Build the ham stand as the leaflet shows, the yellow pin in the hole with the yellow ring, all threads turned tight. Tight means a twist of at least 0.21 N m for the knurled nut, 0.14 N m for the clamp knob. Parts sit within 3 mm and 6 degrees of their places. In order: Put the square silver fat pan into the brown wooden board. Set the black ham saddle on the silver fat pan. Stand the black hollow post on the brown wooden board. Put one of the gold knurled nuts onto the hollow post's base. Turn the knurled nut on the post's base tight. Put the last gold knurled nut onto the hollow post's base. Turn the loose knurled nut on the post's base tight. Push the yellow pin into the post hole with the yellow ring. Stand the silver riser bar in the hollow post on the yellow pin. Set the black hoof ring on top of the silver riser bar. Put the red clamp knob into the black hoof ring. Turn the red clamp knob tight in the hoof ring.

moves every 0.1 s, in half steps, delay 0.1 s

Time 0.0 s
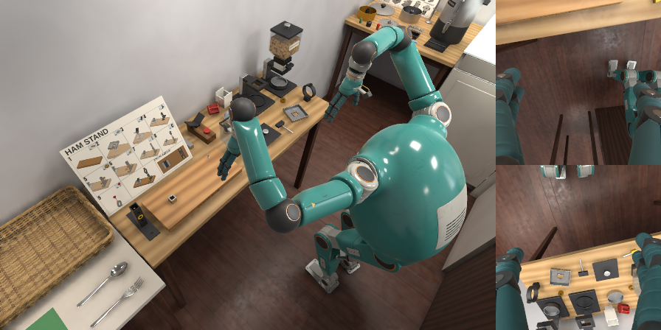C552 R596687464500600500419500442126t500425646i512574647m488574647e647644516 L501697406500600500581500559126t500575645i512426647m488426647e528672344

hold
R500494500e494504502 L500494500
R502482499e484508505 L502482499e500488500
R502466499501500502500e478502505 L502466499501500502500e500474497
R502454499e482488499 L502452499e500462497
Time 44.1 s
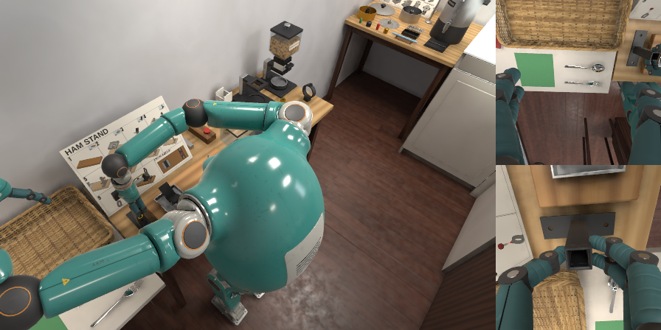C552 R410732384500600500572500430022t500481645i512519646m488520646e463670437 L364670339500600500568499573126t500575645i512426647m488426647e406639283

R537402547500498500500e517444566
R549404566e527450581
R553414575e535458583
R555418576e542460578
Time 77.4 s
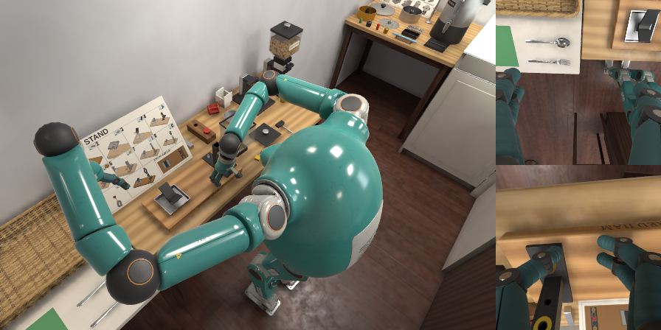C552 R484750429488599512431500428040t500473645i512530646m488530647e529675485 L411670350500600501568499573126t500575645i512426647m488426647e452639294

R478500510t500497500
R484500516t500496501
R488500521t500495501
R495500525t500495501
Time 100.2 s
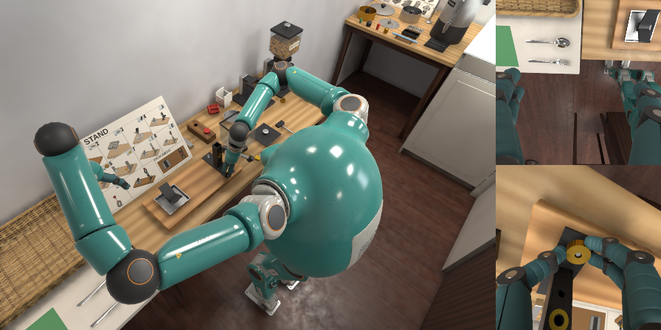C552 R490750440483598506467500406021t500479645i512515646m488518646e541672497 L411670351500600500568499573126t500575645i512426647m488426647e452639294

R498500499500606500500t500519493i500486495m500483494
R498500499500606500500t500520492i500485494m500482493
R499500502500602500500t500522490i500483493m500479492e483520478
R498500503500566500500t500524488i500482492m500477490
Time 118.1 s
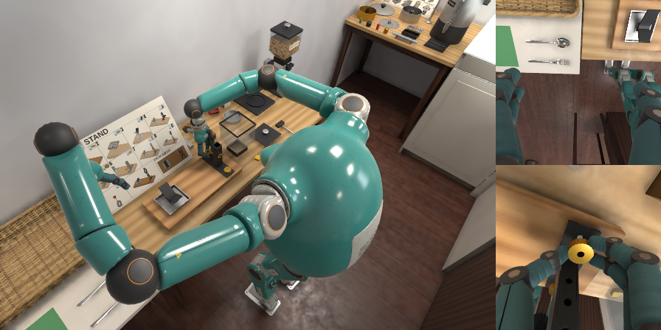C552 R467746460516599497531498595021t500482645i512519646m488519646e526667483 L411670351500600500568499573126t500575645i512426647m488426647e453639294

R500502500
R500506500
R500512500
R500514500
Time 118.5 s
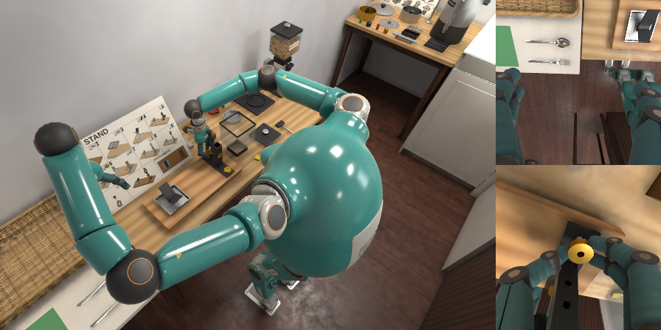C552 R467747460516599497531498595021t500482645i512519646m488519646e526668483 L411670351500600500568499573126t500575645i512426647m488426647e453639294

R502510501
hold
R500500500
hold
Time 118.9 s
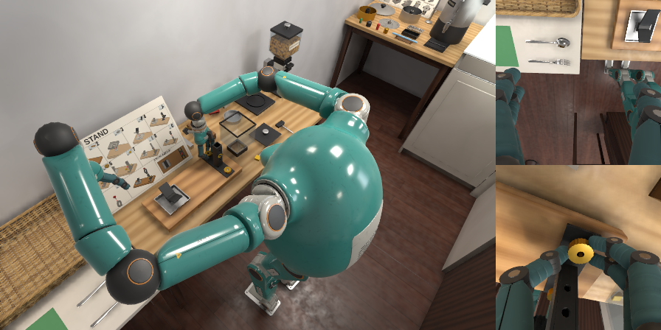C552 R467749460516599497531498595021t500482645i512519646m488519646e526669483 L411670350500600500568499573126t500575645i512426647m488426647e453639294

hold
R500504500
R500508500
hold
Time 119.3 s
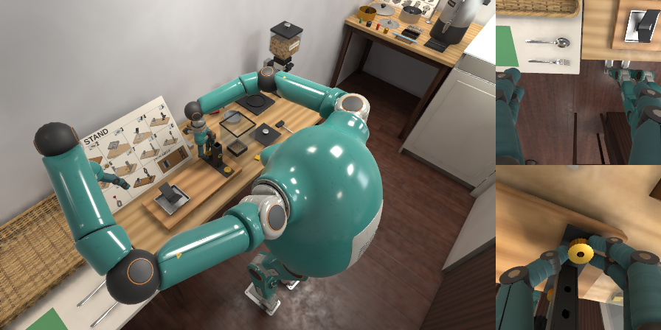C552 R467749460516599497531498595021t500482645i512519646m488519646e526669483 L411670351500600501568499573126t500575645i512426647m488426647e453639294

hold
R501502503500548500500i500490497m500490497
R500502504500590500500
R500502504500568500500t500514495i500489497m500489497
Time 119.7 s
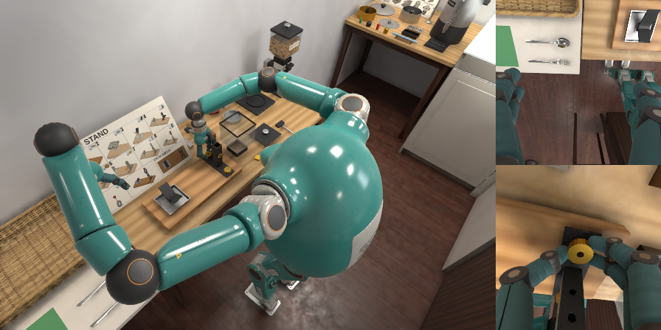C552 R467750460515599493552498585021t500482645i512519646m488519645e527670483 L411670350500600501568499573126t500575645i512426647m488426647e453639294

Rt500516494i500487496m500487496
Rt500519492i500486495m500486495
Rt500520491i500486495m500485495
Rt500515494i500489496m500489496 L502494501t500496500i500504500m500504500
R499502502500500500500t500505498i500496499m500496499 L506468506t500488500i500512500m500512500
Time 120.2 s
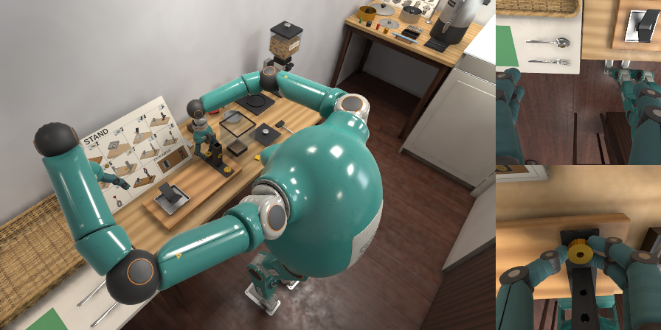C552 R467750460513599491568498573020t500482645i512519646m488518646e528670485 L411670350500600500568499573126t500575645i512426647m488426647e452639294

Rt500499500i500501500m500501500 L511450513498500499500t500488500i500512500m500512500
Rt500498500i500502500m500502500 L530498532494500494500t500490500i500511500m500511500
R500496500499498502500t500497500i500503500m500503500 L547562546492500493500t500493500i500511500m500511500
R500466500499488502500t500496500i500504500m500504500e503474506 L553596552492502493500t500495500i500511500m500511500
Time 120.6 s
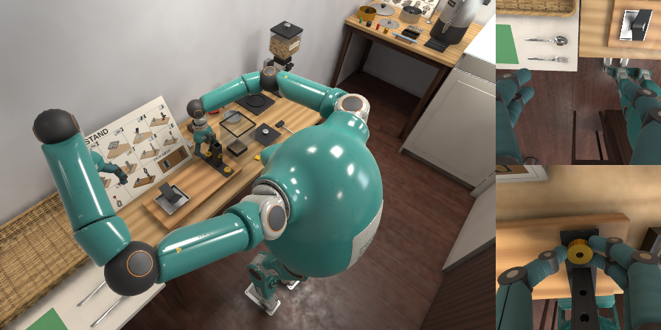C552 R467750460513599491568498573025t500479645i512520646m488520646e529670485 L416667355503600498568500573103t500561646i512441647m488441647e452637297

R501430503498472503500t500490500i500508500m500509500e506452510 L553600552493502491500t500495500i500511500m500511500
R508408510493442508500t500492500i500508500e517446519 L554600550493500491500t500494500i500511500m500511500
R515406518489412510500i500506501m500505501e524452526 L551602551493500491500t500492500i500511500m500511500
R518412529491400511500m500502501 L551602551493500491500t500491500i500511500m500511500
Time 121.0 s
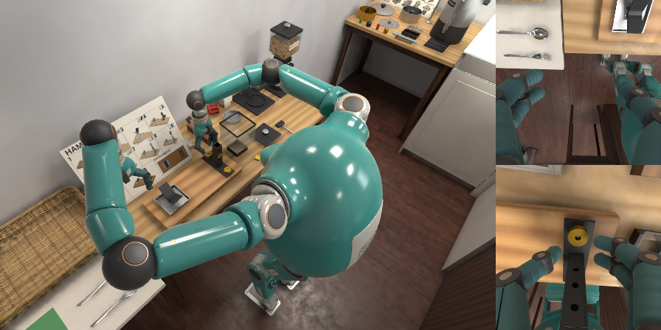C552 R468737461512599491550502587040t500471645i512527646m488527646e530662488 L426687365507599492569501573085t500555646i512453647m488453647e450636300

R521424531491398511500 L549596547495500493500t500491500i500512500m500512500
R529436529491396511500 L531558530499500495500t500491500i500510500m500510500
R539454520492396509500e540480530 L510520511t500492500i500505500m500505500
R548468512492396509500e543484530 Lt500492500i500504500m500504500
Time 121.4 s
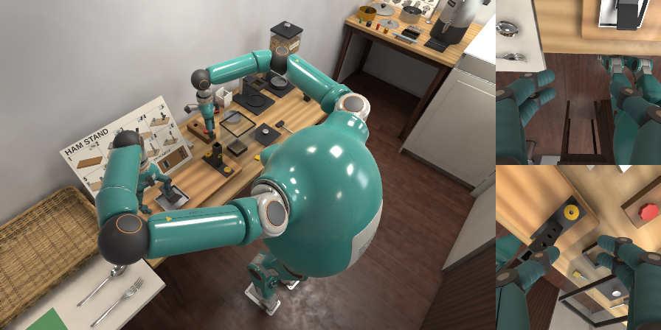C552 R473720467510599492475510596044t500469645i512530647m488530647e538655494 L436705374513598488569500573061t500544646i512466647m488466647e447633309

R554474506492396509500e548490533 Lt500493500i500501500m500501500
R562482504492396509500e554496534 Lt500494499i500507499m500507499
R571492502493396508500e559502534 Li500501500m500501500
R577492503495398509500e564500533 Lt500495499i500503499m500503499
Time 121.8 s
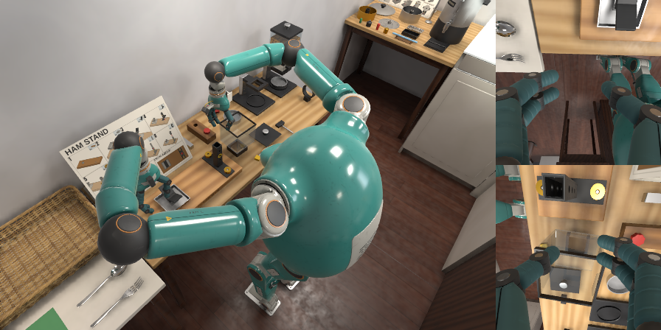C552 R485714469508599493414510550044t500469645i512530647m488530647e549653502 L436706374513598488569500573048t500535646i512470647m488470647e447633309

R583496505495396509500e570504531 Lt500497500i500498500m500498500
R584496507496396507500e573504529
R583494512496396507500e576500524
R580492514495398504500e577498519
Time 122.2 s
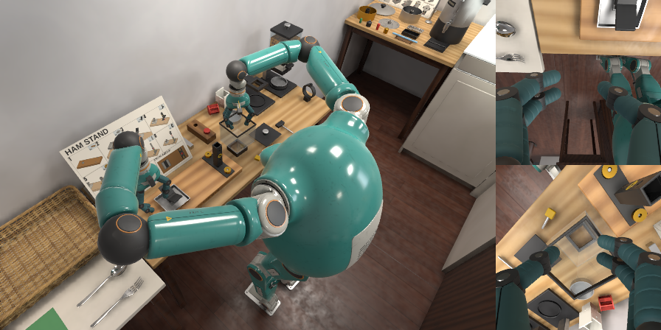C552 R502713470506600495403504475044t500469645i512530647m488530647e564653509 L436705374513599489569499573043t500531645i512471646m488471646e447633309

R576484517497396505500
R572476519497396505500
R570472520497396505500
R567466521497396505500
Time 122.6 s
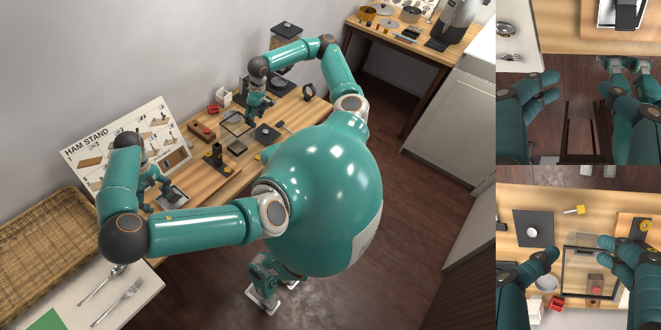C552 R519709474504600496449499414044t500469645i512530647m488530647e582652512 L436705374513598488569500573044t500531645i512470647m488470647e447632309

R565462520500396504500
R562458518500396504500e575474491
R562456518500396504500
R560456516501396503500
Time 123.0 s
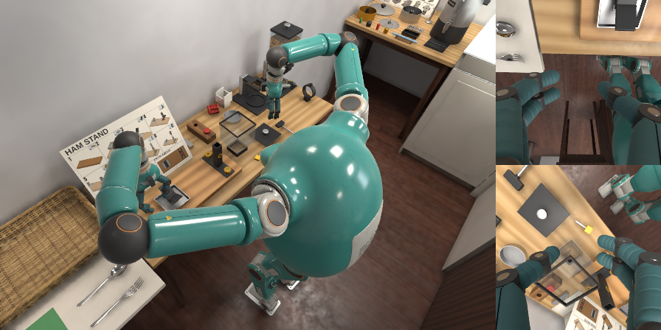C552 R533701478502600498524497403044t500469645i512530647m488530647e599648511 L436705374513598488569499573044t500531645i512470647m488470647e447633309

R560456516502394504500 L500498500
R560458516501394503500
R560460516502396501500
R558462515503398502500
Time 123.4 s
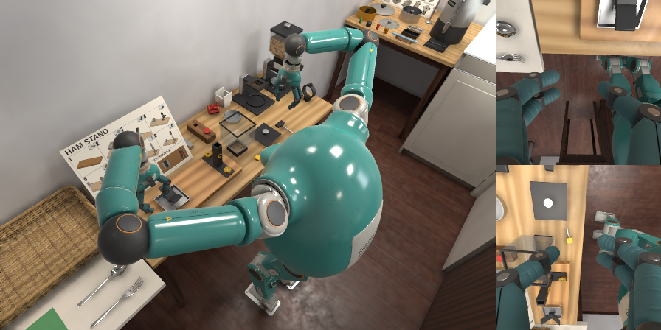C552 R546692482500600499586499448044t500469645i512530647m488530647e616644506 L436705374513598489569499573044t500531645i512470647m488470647e447633309

R556464514503404502500
R536478510502436501500
R511492504
R499500502
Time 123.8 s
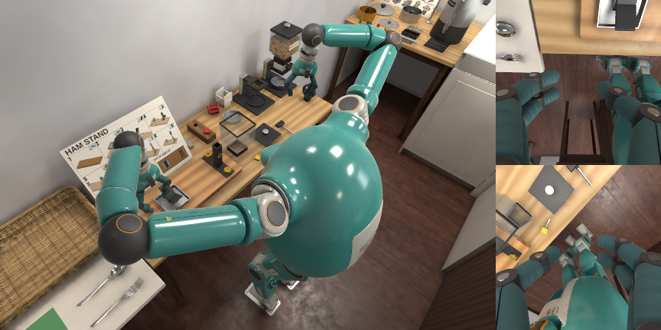C552 R557684484499600501599501510044t500469645i512530647m488530647e630639498 L436705374513599489569499573044t500531645i512470647m488470647e447633309

hold
hold
hold
hold
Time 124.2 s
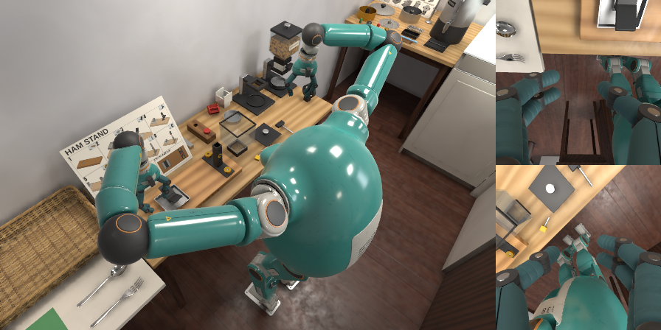C552 R557684485499600500599501512044t500469645i512530647m488530647e630639498 L436705374513598488569500573044t500531645i512470647m488470647e447633309

R500500500
hold
R501500498
hold
hold
